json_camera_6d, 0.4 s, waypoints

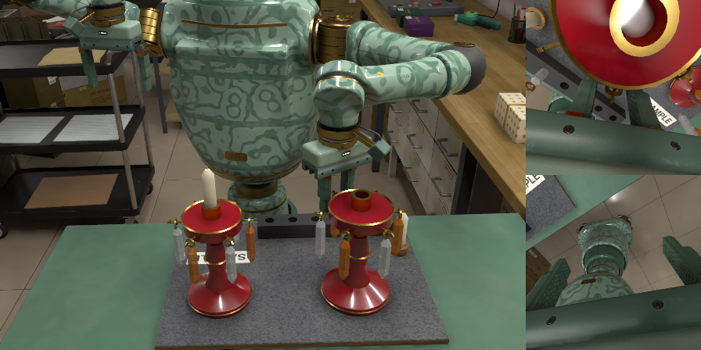R -287 -184 1042, 3 87 50, -96 -11 26, 110. L 127 47 915, 4 87 50, -87 27 -41, 33. Base. Camera 670, -3 -87 -50
{"right": {"position": [-0.287, -0.184, 1.042], "rotation": [-0.286, 0.486, -0.826, -0.958, -0.114, 0.264], "gripper": 0.110}, "left": {"position": [0.127, 0.047, 0.915], "rotation": [0.492, 0.417, -0.764, -0.870, 0.272, -0.411], "gripper": 0.033}, "base": [0.000, 0.000, 0.000]}

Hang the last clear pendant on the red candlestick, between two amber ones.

{"right": {"position": [-0.287, -0.184, 1.043], "rotation": [-0.286, 0.485, -0.826, -0.958, -0.114, 0.264], "gripper": 0.110}, "left": {"position": [0.130, 0.003, 0.909], "rotation": [0.414, 0.439, -0.798, -0.910, 0.235, -0.343], "gripper": 0.033}, "base": [0.000, 0.000, 0.000]}
